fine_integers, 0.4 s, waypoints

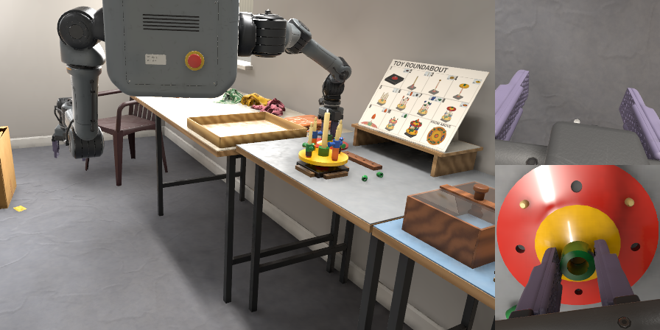R 531 -583 838, 0 0 -100, 41 -91 0, 35. L 479 454 754, 21 11 -97, 1 -99 -11, 94. Base. Camera -1202 -105 1300, 94 -8 -32, -7 -100 4
53082,-58295,83819,30704,6596,-2,3451,47902,45384,75436,-30111,4,-3241,9400,0,0,0

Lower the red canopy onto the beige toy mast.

52951,-58037,84268,30703,6599,-5,0,47899,45384,75434,-30116,4,-3243,9400,-10,22,3
